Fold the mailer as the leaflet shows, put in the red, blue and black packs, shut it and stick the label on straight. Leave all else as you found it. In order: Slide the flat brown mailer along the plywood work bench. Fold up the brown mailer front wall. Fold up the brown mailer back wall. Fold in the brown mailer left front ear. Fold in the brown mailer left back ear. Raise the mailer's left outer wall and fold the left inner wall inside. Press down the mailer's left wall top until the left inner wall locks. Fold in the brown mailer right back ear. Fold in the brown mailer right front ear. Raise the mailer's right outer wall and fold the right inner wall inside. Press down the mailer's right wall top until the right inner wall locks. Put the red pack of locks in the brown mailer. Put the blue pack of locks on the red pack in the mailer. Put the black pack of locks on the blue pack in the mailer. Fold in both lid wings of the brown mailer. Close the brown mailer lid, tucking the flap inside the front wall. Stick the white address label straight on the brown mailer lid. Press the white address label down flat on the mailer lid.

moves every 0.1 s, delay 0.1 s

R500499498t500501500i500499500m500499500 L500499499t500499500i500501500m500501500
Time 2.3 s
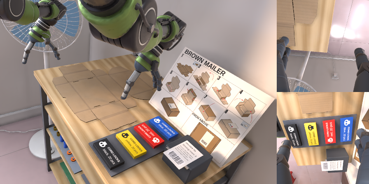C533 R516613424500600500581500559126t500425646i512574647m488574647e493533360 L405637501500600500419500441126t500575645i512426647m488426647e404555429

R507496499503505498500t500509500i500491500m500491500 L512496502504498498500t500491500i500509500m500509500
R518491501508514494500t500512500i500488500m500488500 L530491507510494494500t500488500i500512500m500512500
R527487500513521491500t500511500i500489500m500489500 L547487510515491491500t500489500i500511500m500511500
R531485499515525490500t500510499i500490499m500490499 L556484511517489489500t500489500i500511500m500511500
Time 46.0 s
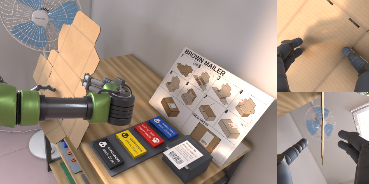C533 R477608425439517577422470445060t500461645i512539647m488538646e421571340 L430657449596507529512579440081t500549646i512452647m488451647e327573415

R496501506500500501500 Lm500505500
R483505521501500502500
R469507537502501502500t500501500i500499500m500499500
R461506548t500507500i500495500m500495500
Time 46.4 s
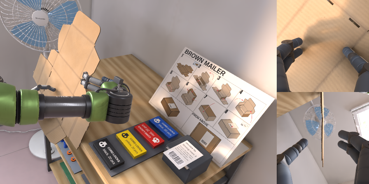C533 R474609428438515577423469445060t500461645i512538647m488538646e420571341 L430657449595507529512579440081t500550646i512452647m488451646e327573415

R461501547t500504500m500496500
R470498533502500499500t500508499i500494499m500494499 L503500505500499501500
R480496517503500497500t500501500i500499500m500499500 L504499505498500503500
R488496504505501495500t500503500i500497500m500497500 L505499505495500506500
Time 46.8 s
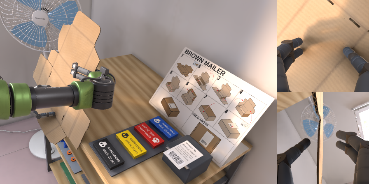C533 R462610443439514578422470444049t500467645i512533646m488533646e416572342 L430657449595508529512579440082t500551646i512452647m488452646e327573415

R493498499505501492500t500511498i500491499m500491499 L506498505492501509500m500504501
R499503500506501492500t500504500i500496500m500496500 L507497506489503512500t500502499
R506508504505501492500t500498500i500496500m500496500 L507498507486504514500t500501499
R509514507505501492500t500501500 L508498508482505516500
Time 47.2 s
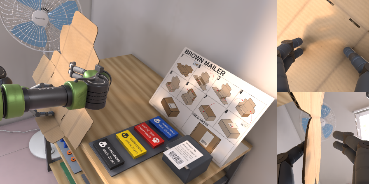C533 R460609443441515579420481444039t500471645i512528646m488528646e413572341 L431656449595521525502573432082t500552645i512452647m488452646e325573413

R510520508505501492500t500513497i500491498m500492498 L508499509478506518500
R507526507506501491500t500527492i500484496m500484496 L507500510474508519500t500499500m500503501
R505532506506501490500t500530489i500480494m500480494 L507501511471508520500
R500537502506501489500t500495502i500505502m500505502 L507503512468507521500t500498501
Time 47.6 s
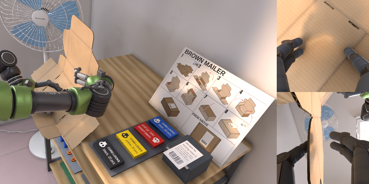C533 R464616446443515581418492444019t500482642i512518644m488518644e417572344 L432656451589544510483553417083t500552645i512452647m488453646e328573415

R496539499506501489500t500484506m500511504 L507504511468505521500t500497501
R491538495507501488500t500477507 L506505509473503519500m500501501
R486534492508500486500t500486503 L505506506480502515500t500495501
R479527487510500483500 L503506503488501509500t500494501m500499501
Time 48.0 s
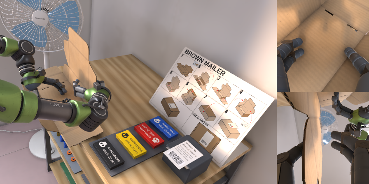C533 R463629445446517583417508444039t500469646i512525646m488525647e422570348 L434656453576563488470518406083t500553645i512452647m488454646e341572426

R474521483512500481500t500499501 Lt500493501
R474515482513500482500t500503500 Lt500492501m500498501
R480509486510500487500t500506500 L500506500t500491501m500497501
R493501495504500497500t500508499
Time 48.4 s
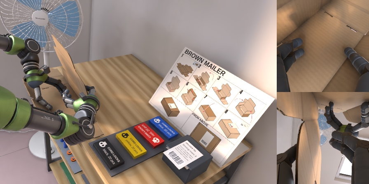C533 R455636440450517585422532447045t500463647i512526647m488526647e421570348 L434656454573566482469509405083t500553645i512452647m488454647e346571431

R506494505498500506500t500509499 Lt500491501
R518489513491500513500t500508498 Lm500497501
R524490517486500516500t500504498i500503500m500503500 Lt500491501
R525497518480501514500 Lt500491501m500496501
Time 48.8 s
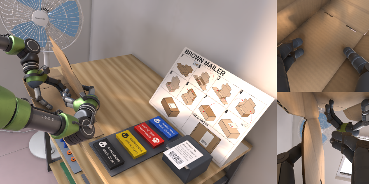C533 R456634442448516584420525446038t500471646i512526647m488526647e421570348 L434656454573566482468509406081t500551645i512452647m488453647e346571432

R522504516479502510500
R514506510484502505500 L501506501501500501500
R507504505t500500499
Rt500500499 Lt500492500m500495500
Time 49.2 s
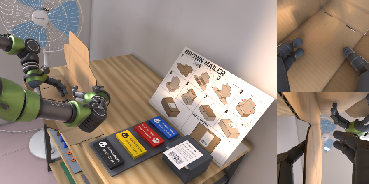C533 R463635446447527581417504444040t500471645i512529647m488529647e423569349 L434656454573566481468508406080t500550646i512452647m488453647e346571432

Rt500500501
Rt500500501
hold
Lm500495500
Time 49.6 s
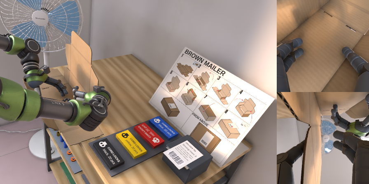C533 R464635446447528580417503444042t500470646i512529647m488529647e423569349 L434656453573566481468508406079t500548646i512452647m488453647e346571432

Lm500494500
R500501501 Lt500494500
Lt500495500
Rt500502500
hold
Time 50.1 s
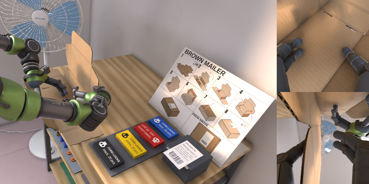C533 R464635447447528580417503445042t500469646i512529647m488529647e424569350 L434656453573566481468508406079t500548645i512452647m488452647e346571432

Lt500496501m500494500
hold
R500501500t500500499i500501500m500502500
R498507500498501499500i500502500 Lm500493500
R496516499494503498500
R494524499490504494500t500499500i500501500 Lt500496500
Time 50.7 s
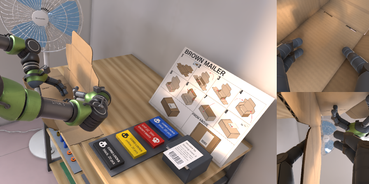C533 R464636447448528580417503445043t500469645i512530647m488530647e424569350 L434656454572566481468508406079t500549646i512452647m488452647e346571432

R495527500488505489500
R495524502492505480500t500501500 Lt500497500
R494520503498506472500
R493518502502505470500
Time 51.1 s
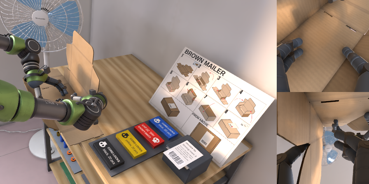C533 R462644447456543579414507449046t500467645i512530647m488530647e420570348 L434656454572566481468508406080t500549645i512452647m488452647e346571432

R494518501503505476500
R496517501502503484500t500503500 Lt500497501
R498516501
R499513501501501496500 Lt500498501
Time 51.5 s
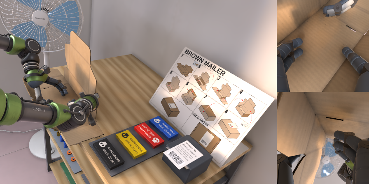C533 R461651447474552581417532453046t500467645i512530647m488530647e416571347 L434656454572566481468508406080t500549645i512452647m488451647e347571432

R500511500
R500508499t500503500
hold
R500507499t500504500 Lm500498500
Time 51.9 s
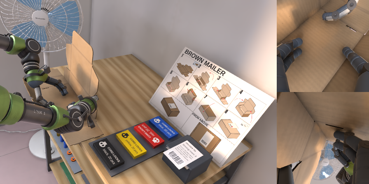C533 R461653448476551582418535454046t500467646i512529646m488530647e418570350 L434656454572566481468508406082t500549646i512452647m488448647e347570432

Ri500502501 Lt500496500i500502500m500501500
Lt500492500i500506500m500506500
Rt500505499i500503502 Lt500488499i500509500m500510500
L500503500t500489500i500507500
L501493501t500493500i500502500
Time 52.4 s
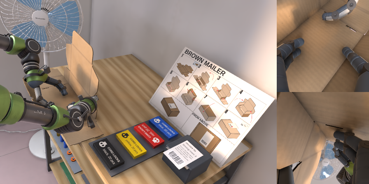C533 R461653448476551582418534455045t500467646i512529645m488530647e418570350 L434656454573566481468508406078t500547645i512456647m488448646e347570432

Ri500504503 L500481501t500499500i500498500
L496468501t500503500i500496500m500503500
L490462502503501498500t500504500
L489464512512506490500t500506500i500496500m500498500
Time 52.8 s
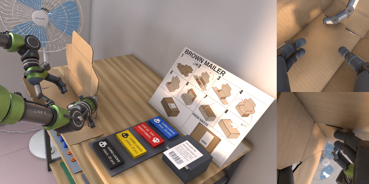C533 R461653448475551582418534454044t500468646i512530646m488530647e418571349 L434651454572567482468509406067t500542645i512458647m488456647e344572429

L491469523522512483500t500502500i500499500m500499500
Ri500505503 L490474530529516478500m500501500
L488476530532519478500t500497500i500503500m500503500
Rt500505499i500506503 L484478527532521480500t500493500i500505500m500506500
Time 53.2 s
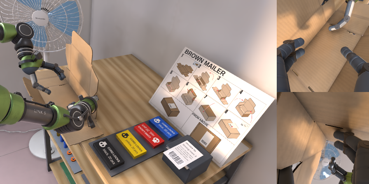C533 R461653448475552582418534454044t500468646i512529646m488530647e418571350 L430640460581557486462533414073t500545645i512455647m488455647e337573424

L480481523532522483500t500497500i500503500m500503500
L476485519531523486500t500494500i500504500m500505500
L473490515530523488500t500486498i500511499m500511499
Ri500507503 L469496511528524491500t500497500i500502500m500502500
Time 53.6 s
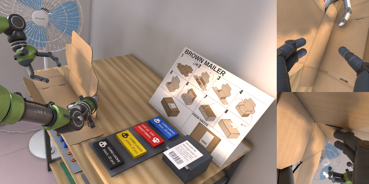C533 R461653448475552582418534454044t500468646i512529646m488530647e418571349 L424632469589543483455570444064t500541645i512459647m488460647e334573422

L466502509527525493500t500489498i500509499m500509499
L461507505525527496500t500504501i500500501m500499500
Ri500508503 L458512502524528498500t500501501i500503500m500502500
L454516499522529500500t500503501
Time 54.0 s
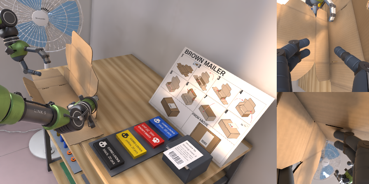C533 R461653448475552582418534454044t500468646i512529646m488530647e418571350 L413632472586541470453587483047t500531644i512467646m488467646e331573419

L451519498520529502500t500498501i500503500m500503501
Rt500504498i500508502 L447521495517530503500t500493499i500505499m500504500
Ri500509502 L448523495515530504500t500498500i500502500m500502500
L467530500510522504500i500501500
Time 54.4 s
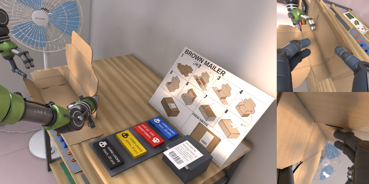C533 R461653448475552582418534454044t500469645i512529646m488530647e418571350 L396638472573550454454586521046t500532646i512468646m488469647e330573417

Rt500504499 L493534507506512503500
Ri500509503 L516524515
L528507519502502501500
Rt500503500 L534487517503505503500
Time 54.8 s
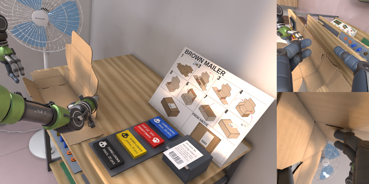C533 R461653448475552582418534454044t500469645i512530646m488530647e418571350 L389648473562557446457582537045t500531645i512469646m488469646e332573421

Ri500510503 L536476512505508506500
L539473501507510507500
L542477490508512508500
Rt500503500 L540484478507513507500
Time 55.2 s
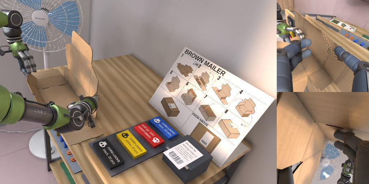C533 R461653448475552582418534454044t500469645i512530646m488530647e418571350 L401642477555563444456578545047t500533646i512469646m488469646e336572428

L536491471504515507500t500498500
L528500465499516507500
Ri500511503 L520508464496517508500
L511512469494515507500t500497499
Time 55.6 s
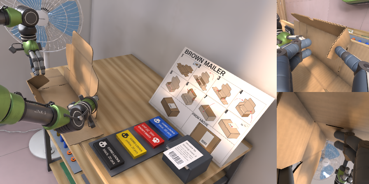C533 R461653448475552582418534454044t500469646i512530646m488530647e418571350 L412639468539570441459571557047t500533646i512469646m488469646e341572429

L505511478495512505500
L501506490497506502500
L500499502500500499500
L497492516503492496500
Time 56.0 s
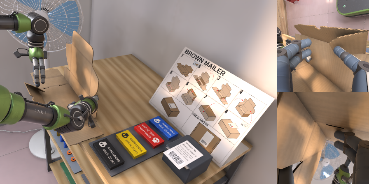C533 R461653448475551582418534454044t500469646i512530646m488530647e418571349 L414642459525569432462571559044t500530645i512469646m488469646e345571431

L493488527505486494500t500501501
Ri500511504 L487490533504483493500
L481495533502484493500
L479500527500487494500t500501500
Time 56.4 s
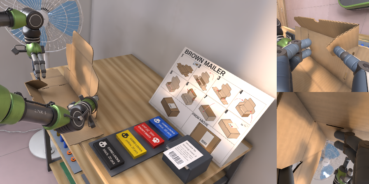C533 R461653448475551582418534454044t500469646i512530646m488530647e418571350 L413639467537570439459571557044t500531645i512469646m488469646e342572429

L480502523498490496500
Ri500512503 L485501528498494497500
L491498537498496498500
L500494546
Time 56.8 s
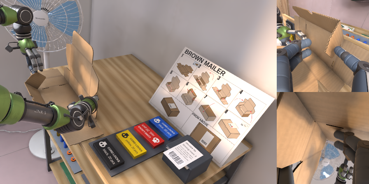C533 R461653448475552582418534454044t500468646i512530647m488530647e418571349 L407639476549567443457575550045t500532645i512469646m488469646e339572429

L506492549
Rt500503499i500513502 L508494536500499500500
L505497520
hold
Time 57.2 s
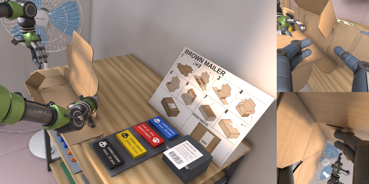C533 R461653448475552582418533454044t500468646i512530647m488530647e418571349 L408636491551565444457576549045t500532645i512469646m488469646e345569441

hold
Rt500502500
hold
hold
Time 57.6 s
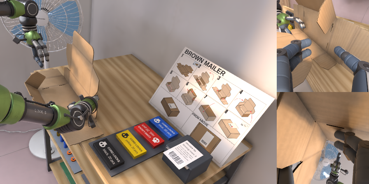C533 R461653448475552582418534454044t500469645i512531646m488530647e418571350 L408636493551565444456576549045t500532645i512469646m488469646e345568443

hold
L501500500
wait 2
L506504508505504492500
L511508516510508483500
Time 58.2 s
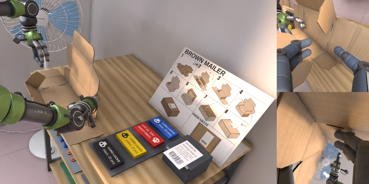C533 R461653448475551582418534454045t500468646i512531646m488530647e418571350 L408636493551565444457576549045t500532645i512469646m488469646e345568443

Rt500502499 L515513520518514471500
L516516521523518463500
L517518520525517462500
L519516521523514467500
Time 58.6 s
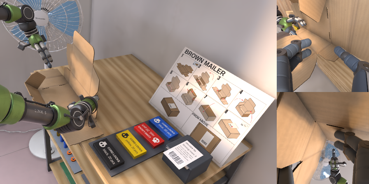C533 R461653448475552582418534454045t500468645i512531646m488530647e418571349 L414640499562556445493574567045t500532645i512469646m488469646e344568444

L524512523516508479500
Ri500513503 L529508522
L531505515503501496500
Rt500503500 L530503503501500499500
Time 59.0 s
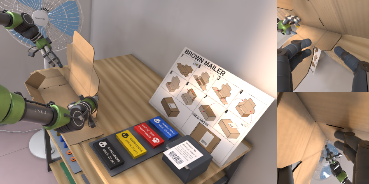C533 R461653448475552582418534454045t500468645i512531646m488530647e418571350 L422644506570548447517560578045t500532645i512469646m488469646e347564453

L524501490
L518500482500499501500
L507499480497495502500
L499498482493490503500
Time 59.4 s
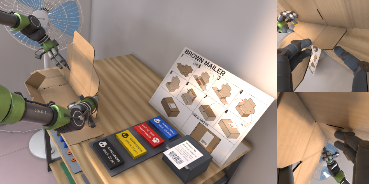C533 R461653448475552582418533454045t500468646i512531646m488530647e418571349 L430644503570548448517560578045t500532645i512469646m488469646e351562455

L491498482489483506500
L488497479485479509500
L491497472484479515500
L497497465485482519500
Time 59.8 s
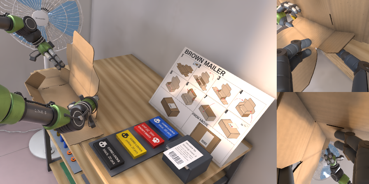C533 R461653448475552582418534454045t500469646i512531646m488530647e418571349 L427643497576548456497570571046t500532645i512469646m488469646e346568443

L506498461490487520500
L514500459495492517500t500499500
L522502462500496508500
L529503468503499499500
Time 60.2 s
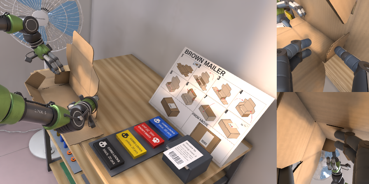C533 R461653448475551582418534454045t500469646i512531646m488530647e418571350 L429643483570560461471573562046t500532645i512469646m488469646e342571432

L535503479505500493500
Rt500502499i500513504 L538503489505500492500
L529502497504500494500
L514501500t500499500
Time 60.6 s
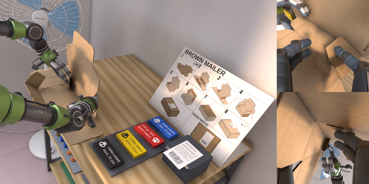C533 R461653448475551582418534454045t500468646i512530647m488530647e418571350 L440644476574558465475572565046t500532645i512469646m488469646e343572429

L492499501499500501500
L476498503496500504500
Ri500513503 L467498510495500506500
L466498518495501506500
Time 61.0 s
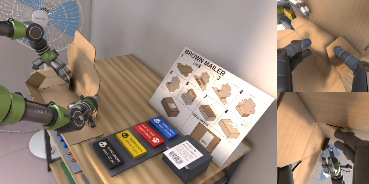C533 R461653448475552582418533454046t500467645i512530647m488530647e418571349 L437644477573558464474572564045t500531645i512469646m488469646e343572429

Rt500504500 L470498528496501502500
L475499533497502498500
Ri500514502 L483500525t500501500
Rt500504499 L492500514
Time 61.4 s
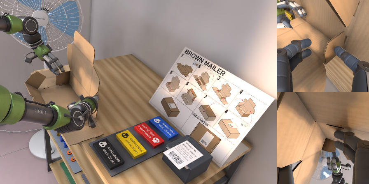C533 R461653448475551582418533454045t500468646i512530647m488530647e418571349 L427643486571558460474575561045t500531645i512469646m488469646e342571432

L498500505
hold
hold
hold
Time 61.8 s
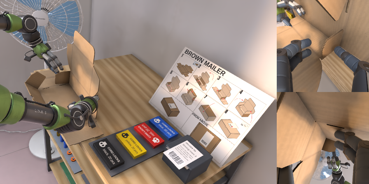C533 R462653448475551582418534454045t500469645i512531647m488530647e418571350 L426643488572557460475575561045t500532645i512469646m488469646e343571434

R497508498500500497500 L492496505493489498500t500502500i500498500m500498500
R497508498501500496500i500513502 L484492511485479496500t500504500i500496500m500495500
R497508497502500495500 L476490516479471495500t500505500i500495500
R496507497502500494500 L474489517476469494500m500496500
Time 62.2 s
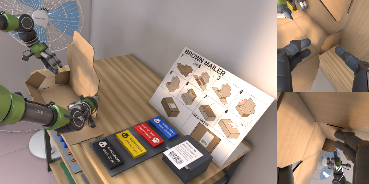C533 R461653448476551582418535454045t500469645i512531646m488530647e418571350 L423641490578552465468581549050t500534645i512467646m488467646e341571433

R497507498502500494500 L473490517475468494500t500505500i500495500m500495500
R497507498502500494500t500502500 L472491516474468494500i500496500
L471493514473469494500t500506500i500494500m500494500
L470496511471469495500t500504500i500496500m500496500
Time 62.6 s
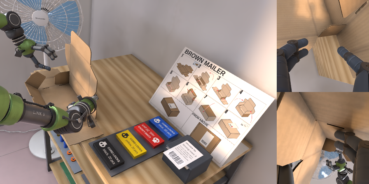C533 R461653448478550584419539455045t500469645i512531646m488530647e418571349 L414637497591539484462592510060t500539645i512462646m488462646e336572430

L470500508469470495500t500506500i500493500m500494500
L470504504468470495500t500503500i500496500m500496500
L471508499467472495500t500507500i500493500m500493500
L473511494465473496500t500504500i500497500m500496500
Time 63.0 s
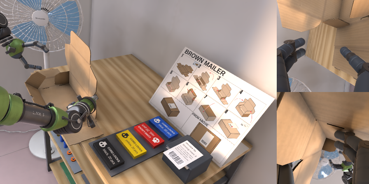C533 R461653448478550584420539455045t500468646i512531646m488530647e418571349 L404637500595532505472589463071t500544645i512456646m488457646e333573427

L476514488464475497500t500507500i500493500m500493500
L478517483463477497500t500503500i500496500m500497500
L480520478463479497500t500507500i500493500m500493500
L482521473463481497500t500504500i500496500m500496500
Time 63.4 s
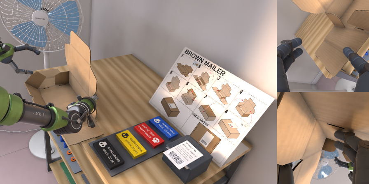C533 R461653448478550584420539456045t500468646i512531646m488530647e418571349 L395642496592535519492565424083t500551645i512450647m488451647e331573423

L485522469463483498500t500507500i500493500m500493500
Rt500502499i500513503 L488522466462485498500t500503500i500496500m500496500
L490521462461486498500t500506500i500494500m500494500
R498508498 L491521461462488498500t500504500
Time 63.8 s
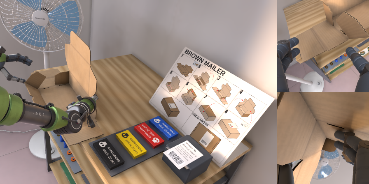C533 R461653448478550584420539456045t500468645i512531646m488530647e418571349 L389650486588542521510526404095t500557646i512444647m488444647e330573421

L496527470472492499500t500504500i500496500m500496500
L501534482484496500500
L506537495
L508535502
